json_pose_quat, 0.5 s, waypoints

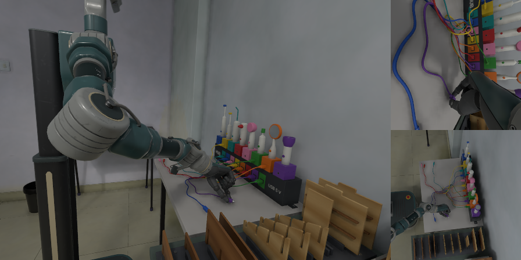R 485 -302 20, 38 -48 -79, 78 63 -1, 0, tips 15 35 125, 16 56 126, 6 43 72, -10 40 64, -21 39 58. Base. Camera 153 -820 355, 35 92 -17, 94 -34 6
{"arm": {"position": [0.485, -0.302, 0.020], "rotation": [0.291, 0.408, 0.853, -0.144], "gripper": 0.000, "thumb": [0.015, 0.035, 0.125], "index": [0.016, 0.056, 0.126], "middle": [0.006, 0.043, 0.072], "ring": [-0.010, 0.040, 0.064], "little": [-0.021, 0.039, 0.058]}, "base": [0.000, 0.000, 0.000]}

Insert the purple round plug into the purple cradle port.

{"arm": {"position": [0.499, -0.304, 0.091], "rotation": [0.255, 0.293, 0.907, -0.163], "thumb": [0.016, 0.041, 0.122], "index": [0.017, 0.049, 0.124], "middle": [0.006, 0.043, 0.067], "ring": [-0.010, 0.041, 0.060], "little": [-0.021, 0.040, 0.054]}}
